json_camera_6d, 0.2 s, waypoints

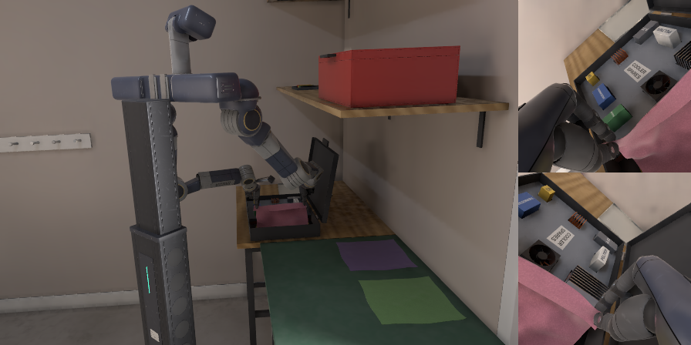R 208 137 1876, 3 91 41, -10 -41 91, 0, tips 12 40 125, 17 53 126, 6 44 64, -10 43 57, -22 41 52. L -9 149 1868, 9 91 41, -9 42 -90, 0, tips 15 -35 125, 18 -49 125, 6 -45 64, -10 -43 57, -21 -41 52. Base. Camera 721, -4 -97 -25
{"right": {"position": [0.208, 0.137, 1.876], "rotation": [-0.995, 0.068, -0.079, -0.100, -0.409, 0.907], "gripper": 0.000, "thumb": [0.012, 0.040, 0.125], "index": [0.017, 0.053, 0.126], "middle": [0.006, 0.044, 0.064], "ring": [-0.010, 0.043, 0.057], "little": [-0.022, 0.041, 0.052]}, "left": {"position": [-0.009, 0.149, 1.868], "rotation": [0.992, -0.044, -0.121, -0.091, 0.420, -0.903], "gripper": 0.000, "thumb": [0.015, -0.035, 0.125], "index": [0.018, -0.049, 0.125], "middle": [0.006, -0.045, 0.064], "ring": [-0.010, -0.043, 0.057], "little": [-0.021, -0.041, 0.052]}, "base": [0.000, 0.000, 0.000]}

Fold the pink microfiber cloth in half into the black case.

{"right": {"position": [0.208, 0.140, 1.870], "rotation": [-0.995, 0.065, -0.080, -0.099, -0.397, 0.912], "gripper": 0.000, "thumb": [0.015, 0.050, 0.122], "index": [0.018, 0.041, 0.122], "middle": [0.006, 0.044, 0.065], "ring": [-0.010, 0.043, 0.058], "little": [-0.022, 0.041, 0.052]}, "left": {"position": [-0.010, 0.152, 1.862], "rotation": [0.991, -0.043, -0.129, -0.101, 0.408, -0.907], "gripper": 0.000, "thumb": [0.016, -0.047, 0.121], "index": [0.019, -0.039, 0.121], "middle": [0.006, -0.045, 0.064], "ring": [-0.010, -0.043, 0.057], "little": [-0.021, -0.041, 0.052]}, "base": [0.000, 0.000, 0.000]}
